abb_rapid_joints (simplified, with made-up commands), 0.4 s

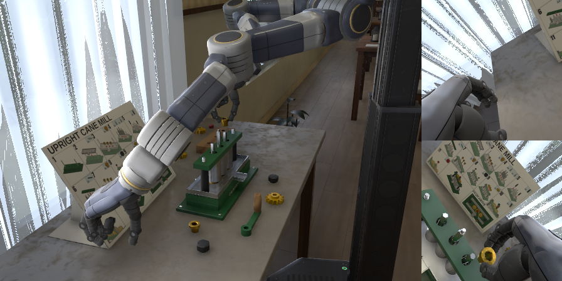R joints 9 84 -110 111 39 -80 104, 391 34 224, 0 0 -100, 99 17 0, 22, tips 16 28 124, 24 65 125, 7 65 125, -10 43 56, -22 42 51. L joints 36 78 98 34 -51 -67 -84, 519 636 193, 0 0 -100, -100 0 0, 45, tips 15 -17 125, 24 -76 126, 6 -76 125, -10 -41 66, -21 -39 59. Torso joints 678. Base. Camera 241 1200 622, 15 -91 -37, -99 -15 -3
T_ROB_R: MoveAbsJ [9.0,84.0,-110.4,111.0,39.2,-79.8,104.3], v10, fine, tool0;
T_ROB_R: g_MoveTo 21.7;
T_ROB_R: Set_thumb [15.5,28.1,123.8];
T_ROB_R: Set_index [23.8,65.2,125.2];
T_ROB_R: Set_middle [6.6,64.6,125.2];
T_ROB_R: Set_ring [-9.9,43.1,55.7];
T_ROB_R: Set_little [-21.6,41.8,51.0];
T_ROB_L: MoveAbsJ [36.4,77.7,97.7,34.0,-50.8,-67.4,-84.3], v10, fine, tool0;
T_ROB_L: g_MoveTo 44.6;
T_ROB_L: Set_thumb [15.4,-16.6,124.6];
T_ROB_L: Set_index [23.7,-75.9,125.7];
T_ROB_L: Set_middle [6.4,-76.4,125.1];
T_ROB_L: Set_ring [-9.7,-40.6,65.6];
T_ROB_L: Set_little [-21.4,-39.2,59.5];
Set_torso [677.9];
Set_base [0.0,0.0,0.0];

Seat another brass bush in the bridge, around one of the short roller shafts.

T_ROB_R: MoveAbsJ [6.9,82.9,-110.8,109.5,38.0,-80.5,105.2], v30, fine, tool0;
T_ROB_R: g_MoveTo 6.8;
T_ROB_R: Set_thumb [16.8,45.5,118.0];
T_ROB_R: Set_index [22.5,55.2,122.1];
T_ROB_R: Set_middle [6.2,56.2,122.2];
T_ROB_R: Set_ring [-10.0,43.4,55.5];
T_ROB_R: Set_little [-21.2,41.8,51.0];
T_ROB_L: MoveAbsJ [36.5,77.6,97.7,33.9,-50.8,-67.4,-84.3], v10, fine, tool0;
T_ROB_L: g_MoveTo 44.7;
T_ROB_L: Set_thumb [15.3,-16.9,124.5];
T_ROB_L: Set_index [23.6,-75.9,125.3];
T_ROB_L: Set_middle [6.3,-76.8,125.0];
T_ROB_L: Set_ring [-9.8,-40.3,65.7];
T_ROB_L: Set_little [-21.3,-39.2,59.0];
Set_base [-0.1,0.1,0.0];
